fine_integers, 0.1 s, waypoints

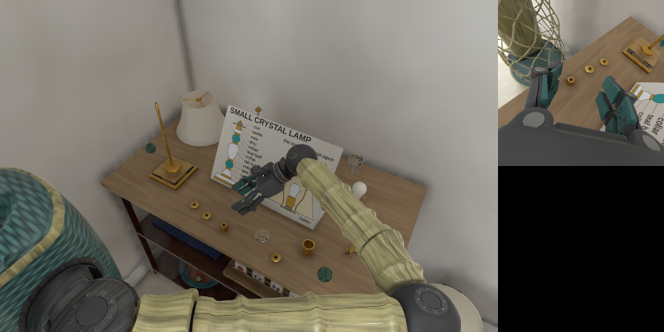R 571 -140 126, -44 62 -65, 83 55 -4, 68. Base. Camera 30 -544 943, 58 40 -71, 54 -84 -3
57058,-13994,12650,-11208,-20391,-4609,6835,0,0,0

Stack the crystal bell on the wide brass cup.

56556,-19436,12117,-10550,-20667,-4308,6835,14,-1,11
